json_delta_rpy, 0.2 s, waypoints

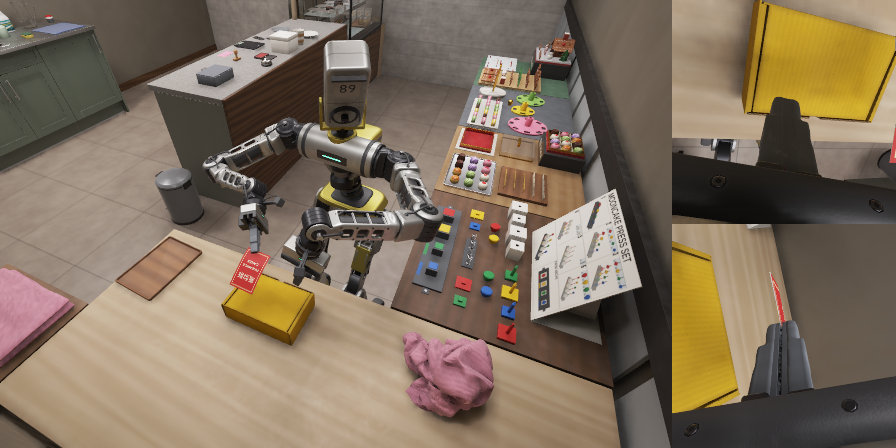R 521 -3 1078, 75 59 -29, 34 3 94, 0. L 534 152 1060, 15 -23 -96, 8 -97 24, 0. Base. Camera 949 514 1780, -62 -37 -69, -51 86 0

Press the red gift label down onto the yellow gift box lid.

{"right": {"position": {"x": -2.9, "y": 9.4, "z": -92.7}, "rotation": {"roll": 0.0, "pitch": 0.0, "yaw": -0.2}}, "left": {"position": {"x": 44.9, "y": -63.3, "z": -57.0}, "rotation": {"roll": 0.1, "pitch": 0.0, "yaw": -0.1}}, "base": {"forward": 0.0, "left": 0.0, "turn_left": -0.1}}
